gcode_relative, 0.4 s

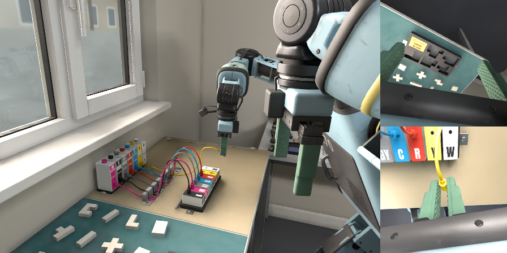R 402 -189 133, 4 -3 -100, -9 -100 3, 11. L 330 350 340, 1 0 -100, 0 100 0, 110. Base. Camera 453 742 526, 7 -95 -31, -100 -8 1

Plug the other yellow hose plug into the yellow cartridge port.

T1 G91 G1 X36.9 Y-4.4 Z-15.1 A-3.7 B-30.1 C-9.5 S0.0
